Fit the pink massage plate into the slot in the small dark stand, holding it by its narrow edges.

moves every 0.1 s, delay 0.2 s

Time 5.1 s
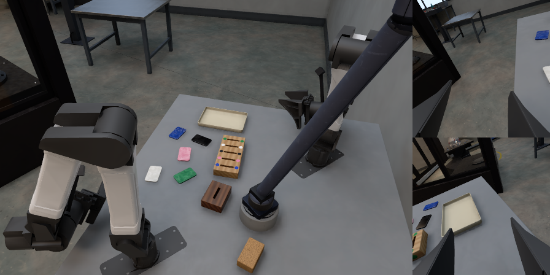C539 R567631473415521548551512585075 L419633379492520598587548497075

hold
L502498502500501502500
L506495504499503504500
L512491508498505509500
L518487512498508514500
L523487514496510518500
L526490515495511520500
L526495514494512521500
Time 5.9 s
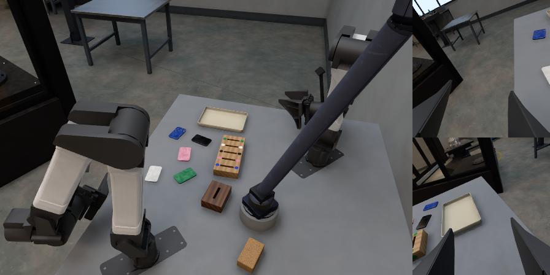C539 R567631473415521548551512585075 L424628382496519598579561491075

L526499513494512522500
L525502512494512523500
L524503512494512524500
L524503512494513525500
L523504512494513525500
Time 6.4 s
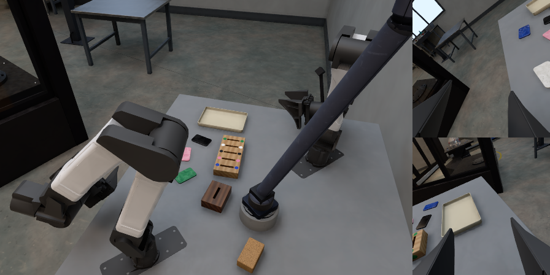C539 R567631473415521548551512585075 L432625387505522597560577479075

L521505512494512525500
L520505512494512526500
L517504512494511527500
L515504511494511528500
L512503511494510528500
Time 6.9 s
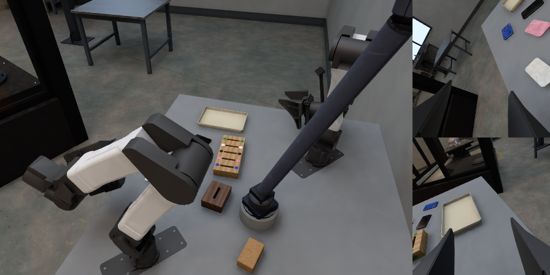C539 R567631473415521548551512585075 L442625391515528595532589469075

L510501511495510529500
L508498512496510530500
L507497512497510531497
L507497513497510531500
L507499513497510531497
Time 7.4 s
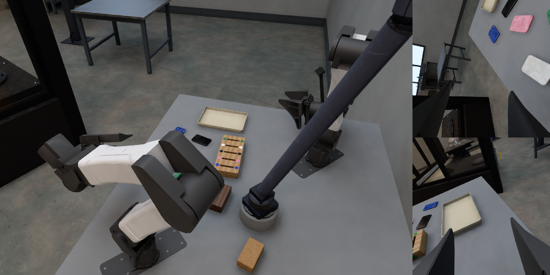C539 R567631473415521548551512585075 L450625395520536591500593463073

L508501513497510531500
L509503512497509530500
L509504512497509530500
L508505513497509530496
L507506514496509530500
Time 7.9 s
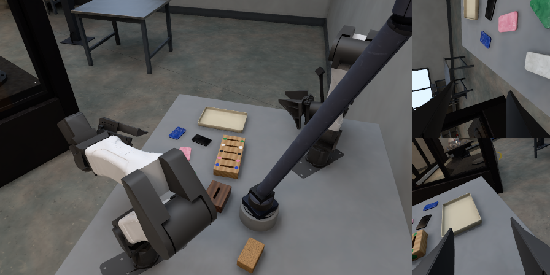C539 R567631473415521548551512585075 L457625399522544587466587464070

L508509514495510530500
L508511515494510529500
L508512514494510529497
L507512513495510529500
L506511513496510529500
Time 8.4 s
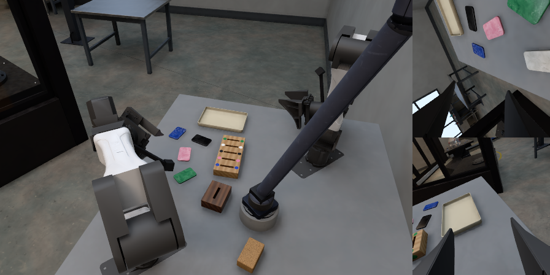C539 R567631473415521548551512585075 L464628404522553582436571471063

L506510514497510529500
L507510516498510529497
L507510517499511529500
L506509519500511530500
L505508522501512530500
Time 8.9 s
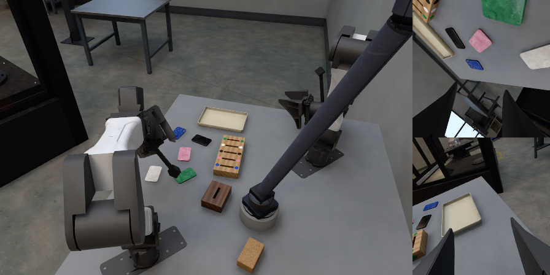C539 R567631473415521548551512585075 L472633408518564575415548480060

L505507524502512529500
L505507525503513528500
L506510525503513527500
L506512524502512524500
L506514523502511521500
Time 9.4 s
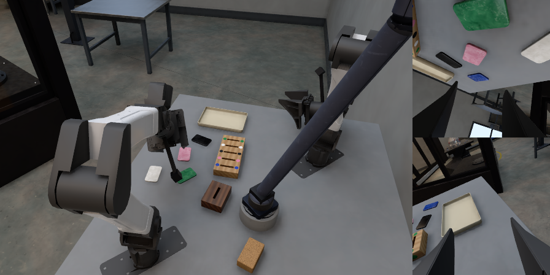C539 R567631473415521548551512585075 L478641413510571570402517497060

L504512520502509517500
L502509517502506512500
L500503514503504509500
L500498512
hold
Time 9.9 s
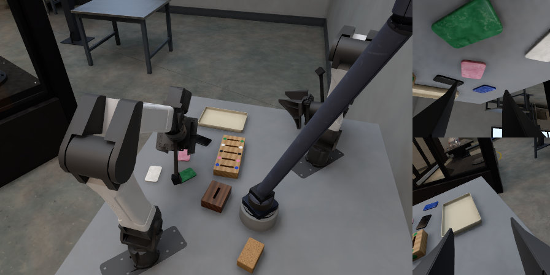C539 R567631473415521548551512585075 L479648416505575566400501506060

L501493510504501502500
hold
hold
L504494512504500498500
L508494519505500494500
L511498524506499491500
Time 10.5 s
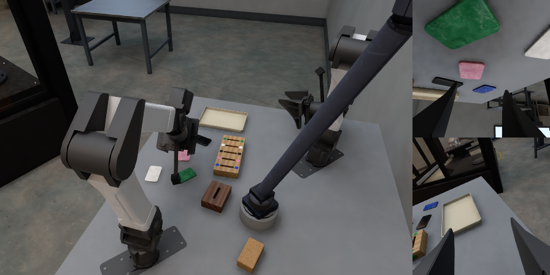C539 R567631473415521548551512585075 L479648416504574567400499507060

L513504527505499489500
L511510526504499489500
L508516522503498491500
L507517517502499493500
L509516513502500495500
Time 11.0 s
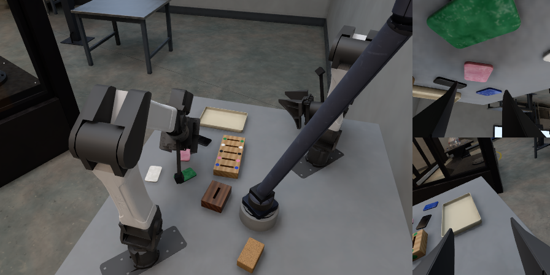C539 R567631473415521548551512585075 L481652422509572568400507506060

L508515509
L506514505
L504514502500500498500
L502513499499500499500
hold
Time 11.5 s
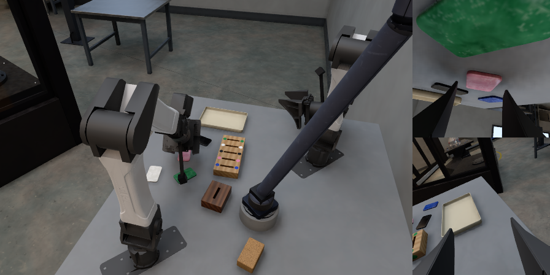C539 R567631473415521548551512585075 L483656425511571569401509506060

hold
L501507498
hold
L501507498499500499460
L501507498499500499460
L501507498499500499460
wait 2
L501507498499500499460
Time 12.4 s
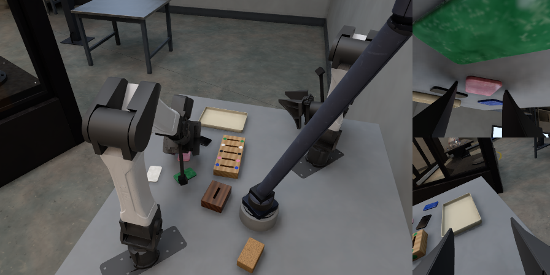C539 R567631473415521548551512585075 L483657425511571569401510506043

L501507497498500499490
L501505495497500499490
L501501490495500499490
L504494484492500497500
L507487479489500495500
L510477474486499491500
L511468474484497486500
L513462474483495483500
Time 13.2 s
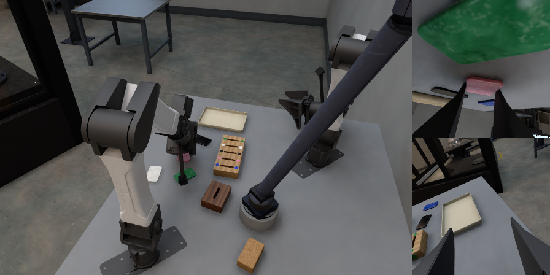C539 R567631473415521548551512585075 L484656422512574566401511506039

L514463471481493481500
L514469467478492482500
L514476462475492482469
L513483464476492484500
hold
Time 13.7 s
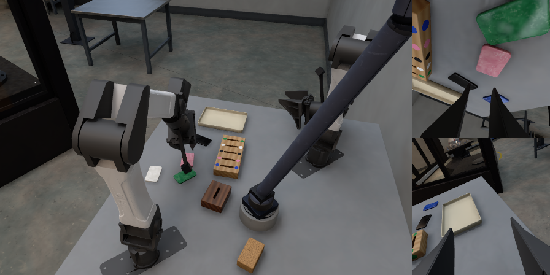C539 R567631473415521548551512585075 L487644417522581554404528497029

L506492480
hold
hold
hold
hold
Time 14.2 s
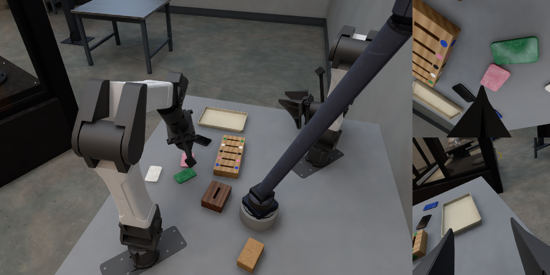C539 R567631473415521548551512585075 L490642408528587540408536486000

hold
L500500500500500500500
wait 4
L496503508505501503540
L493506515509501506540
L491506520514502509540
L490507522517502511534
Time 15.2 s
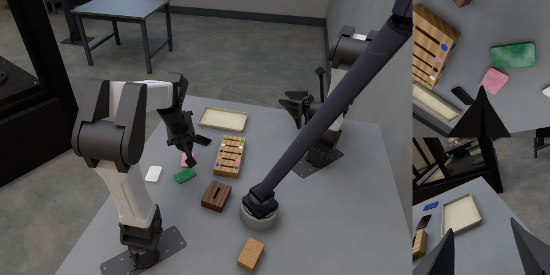C539 R567631473415521548551512585075 L490642408528588539408535486015

L491507521519503513500
L493505520521504513500
L495502520522504513500
L495501521523504513500
L496502520522504513500
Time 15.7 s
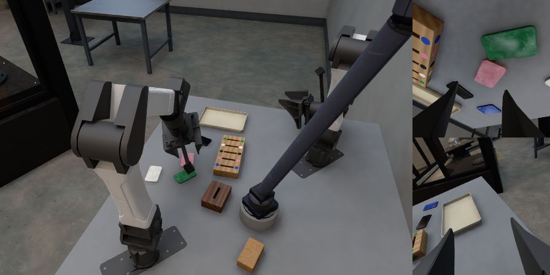C539 R567631473415521548551512585075 L487647413519583553403525495060

L497505518521504512500
L497511514517504510500
L496517511513503508500
L496519510509502506500
L497520510505501504500
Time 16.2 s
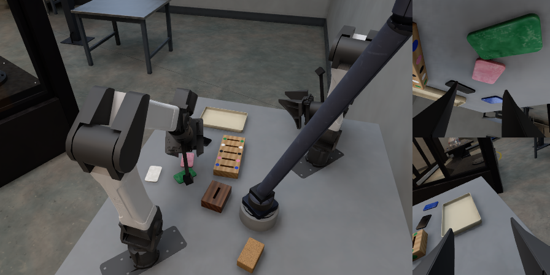C539 R567631473415521548551512585075 L487652415513574566401514503060

L498519508
L499516505
L498512503
L498510501501501501500
hold
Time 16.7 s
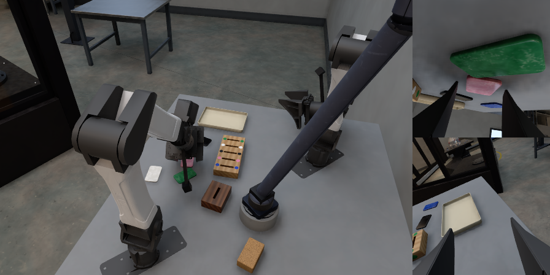C539 R567631473415521548551512585075 L486657417511573568401511504060

L499510500500501501500
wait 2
L499510500500501501460
L499510501500501501460
L499510500500501501460
L500510498499501500490
L499510496498501501490
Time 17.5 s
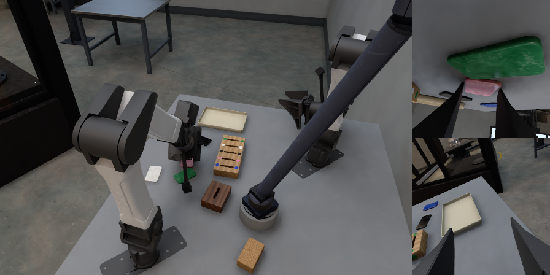C539 R567631473415521548551512585075 L486657418510572569401510504039

L498510495497501501490
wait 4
L499506492496500501500
L499501488494500500500
L502494483492500498500
L505485478489500495500
L509474475486498490500
L513465476484497486500
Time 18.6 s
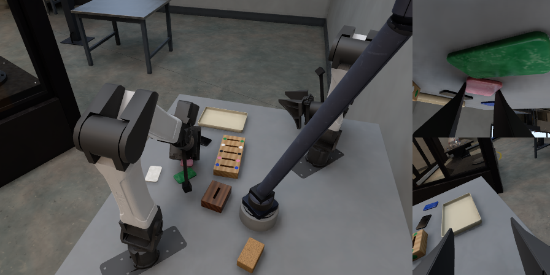C539 R567631474415521548551512585075 L486657416511574567401511504039

L515461476482495483500
L514465473479493482500
L512473468476492483500
L511480464473492483500
L512484463472491484500
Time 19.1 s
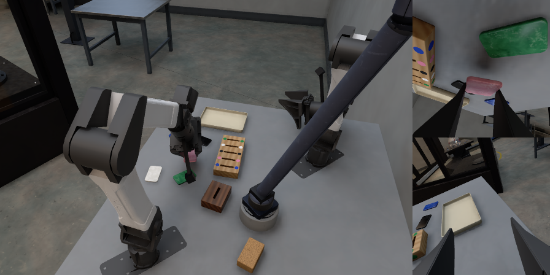C539 R567631473415521548551512585075 L490645412520580557403525499039

L513486464472491484500
L514486466472490484500
L514487467472489484500
L514486468472489484500
L515484470473488484500
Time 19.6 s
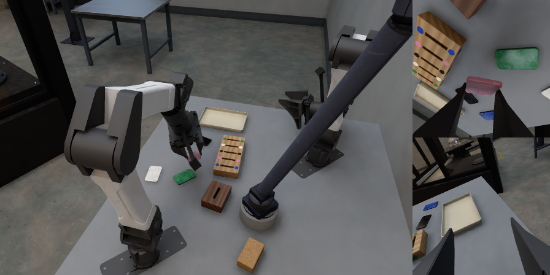C539 R567631473415521548551512585075 L493639403529589536409538481039

L515484472473487485500
L515484473474487485500
L514485475474487485500
L514485477474486485500
L514486479474486486500
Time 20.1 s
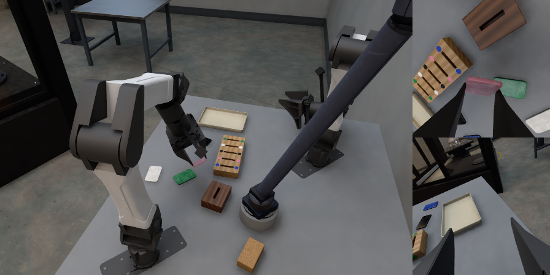C539 R567631474415521548551512585075 L497635393540591513420542457039

L514488480474486487500
L513489480474486487500
L512491481474486488500
L512492482474485488500
L513494482473485488500
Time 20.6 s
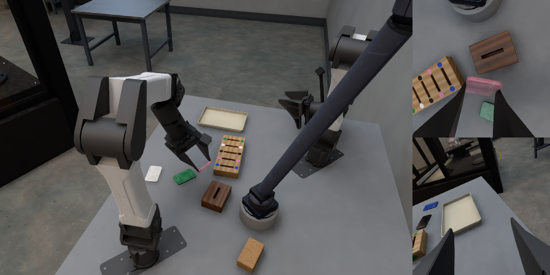C539 R567631473415521548551512585075 L499633387549587497431537437039

L513495483472484488500
L512496485471484488500
L512495489472484489500
L512495492473484489500
L511495494473484489500
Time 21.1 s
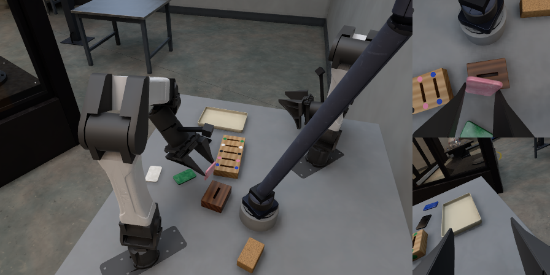C539 R567631473415521548551512585075 L503632382560579483446524419039

L510497496474484490500
L508500498477486491500
L507502500482488493500
L507504500487492494500
L507505499
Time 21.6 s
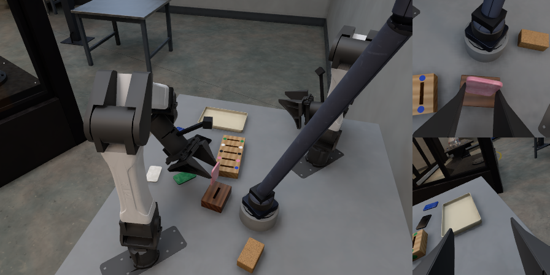C539 R567631473415521548551512585075 L505633380570567474461504408039

L506504500495497496500
hold
hold
hold
L503504502500499497500
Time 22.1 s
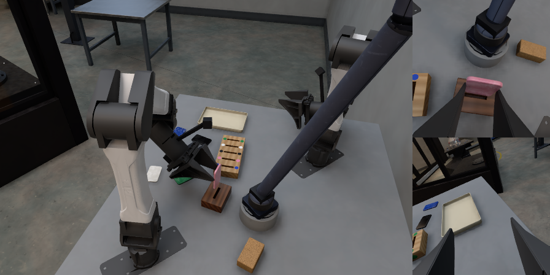C539 R567631473415521548551512585075 L506634380572564472464500407039

L502507502502499496500
L501511501
L501514500
L501514499
L501513500500500496500
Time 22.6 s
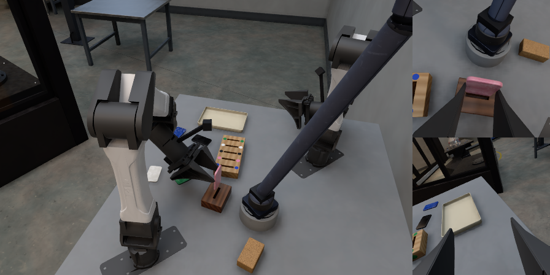C539 R567631473415521548551512585075 L506637380573563473465501406039

L501511500
L501509501
L501506501500499497500
hold
hold
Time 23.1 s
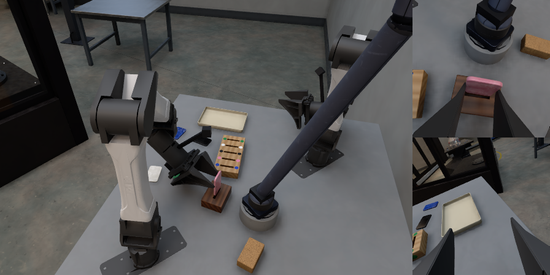C539 R567631473415521548551512585075 L506641379573563473464501407039

hold
L500501501
L499501501498499498500
L499502501
hold
L500501501498499498500
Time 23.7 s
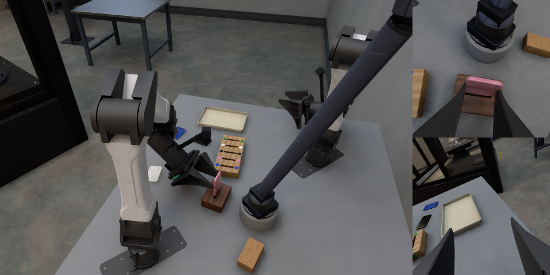C539 R567631473415521548551512585075 L506641380573563473465501407039

hold
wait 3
L501501502
L501502503
L501504503500500498500
L501505504500500498500
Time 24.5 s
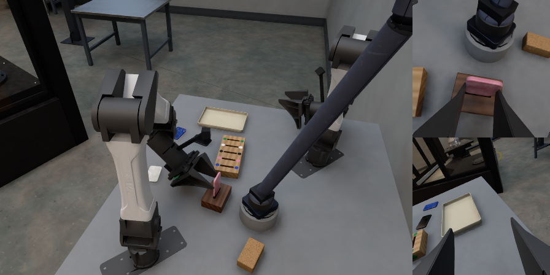C539 R567631474415521548551512585075 L506642380573563473465500406039

L500506505
L500507506500499498500
L501509505500498498500
L501511503501497499500
L501512500500497499500
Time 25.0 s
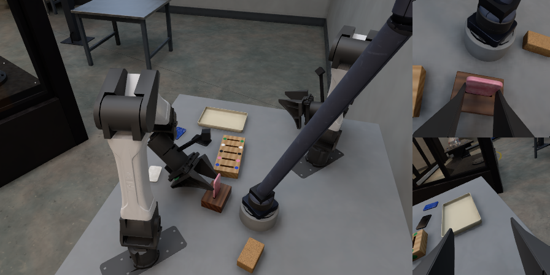C539 R567631473415521548551512585075 L506644380573562472464499407039

L501512497
hold
hold
L500504500
hold
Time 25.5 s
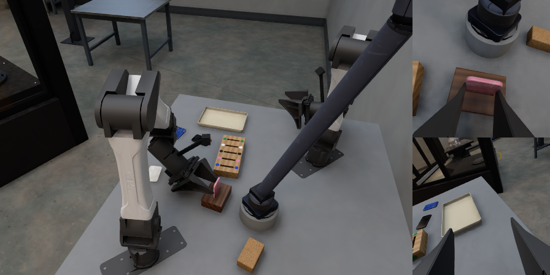C539 R567631474415521548551512585075 L506647380573562473466500406039

L500504500499498499519
hold
hold
hold
hold
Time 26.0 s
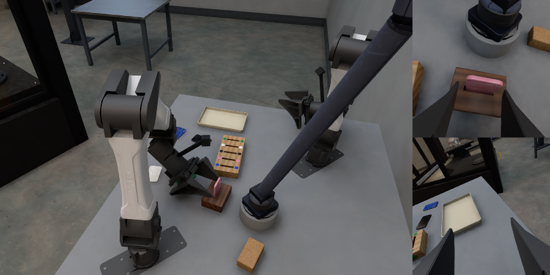C539 R567631474415521548551512585075 L506647380574562474466501406058

L500500501
L500498502499499499500
L498493504501500500500
L495486506502501500500
L489476509503501501500
L483466511504501503503
L478457511505500509500
L475453507505499514507
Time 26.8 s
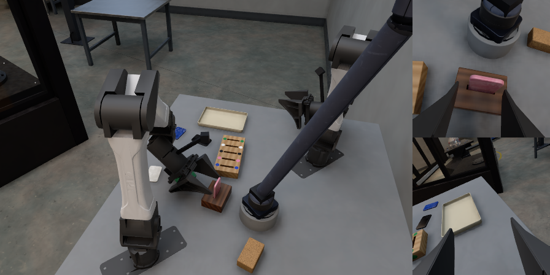C539 R567631474415521548551512585075 L504642383574563476467503406061

L478455501504499518500
L481461496503500520507
L485471492500500518500
L488480491498499516500
L491489492497499512500
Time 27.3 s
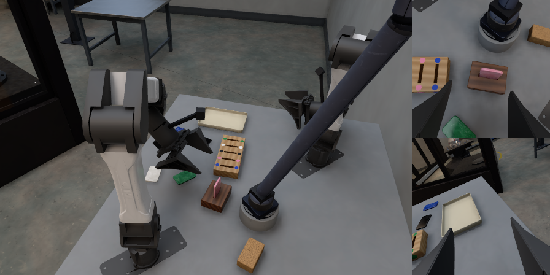C539 R567631473415521548551512585075 L498627387562577484467508406075

L494494493
hold
hold
hold
hold
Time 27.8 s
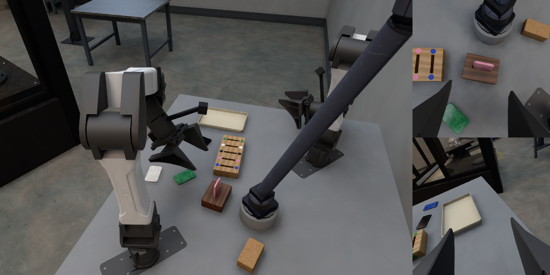C539 R567631473415521548551512585075 L496626385557580482467502406075

hold
hold
hold
hold
hold
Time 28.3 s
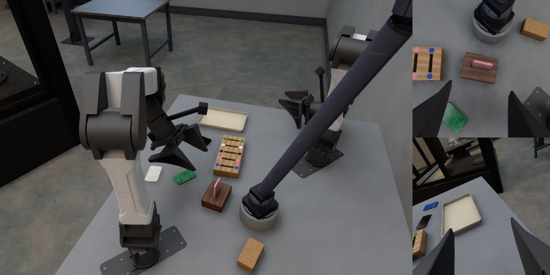C539 R567631474415521548551512585075 L496626385557580482467502406075

hold
hold
hold
hold
hold
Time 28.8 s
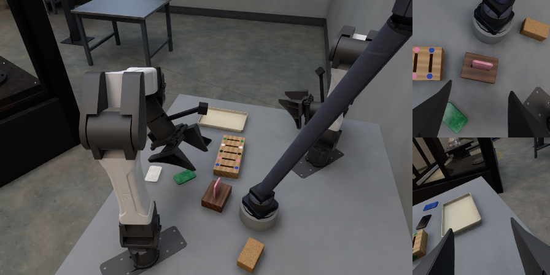C539 R567631474415521548551512585075 L496626385557580482467502406075

done
